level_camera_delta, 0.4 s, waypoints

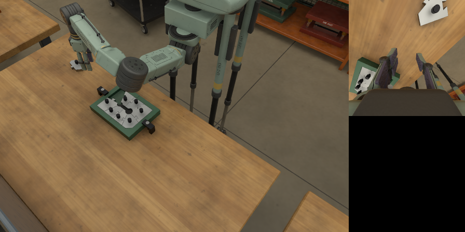R -385 862 942, 1 100 -1, 14 0 99, 46. Base. Camera 963, 0 80 60, 100 0 0

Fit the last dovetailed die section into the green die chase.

R425500570501539501499 B500500500
